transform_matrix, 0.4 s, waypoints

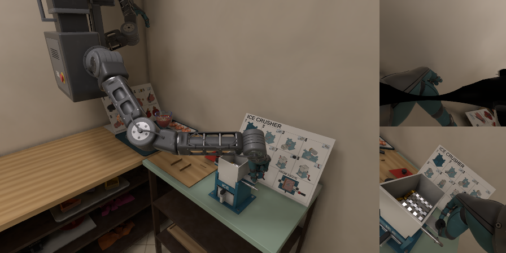R 370 -738 1020, 0 0 -100, 97 22 0, 8, tips 9 31 125, 20 64 125, 7 44 70, -10 41 62. L 532 393 1544, 0 0 -100, -100 0 0, 96, tips 15 12 123, 21 -106 124, 4 -106 125, -13 -107 122. Base. Camera -262 -1113 1551, 57 70 -42, 77 -63 0
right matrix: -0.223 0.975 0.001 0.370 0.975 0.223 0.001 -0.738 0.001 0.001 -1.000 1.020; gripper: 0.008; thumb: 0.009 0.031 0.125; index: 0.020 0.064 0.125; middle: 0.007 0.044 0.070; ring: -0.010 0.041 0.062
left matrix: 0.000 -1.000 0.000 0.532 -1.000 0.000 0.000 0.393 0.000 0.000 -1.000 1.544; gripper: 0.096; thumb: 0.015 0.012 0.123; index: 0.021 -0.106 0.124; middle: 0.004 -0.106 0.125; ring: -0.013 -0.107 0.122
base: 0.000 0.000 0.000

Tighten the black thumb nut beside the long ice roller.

right matrix: -0.222 0.975 0.000 0.369 0.975 0.222 0.001 -0.737 0.001 0.000 -1.000 1.021; gripper: 0.012; thumb: 0.015 0.027 0.124; index: 0.015 0.068 0.125; ring: -0.010 0.041 0.061
left matrix: 0.000 -1.000 0.000 0.532 -1.000 0.000 0.000 0.393 0.000 0.000 -1.000 1.545
base: -0.001 0.000 0.000
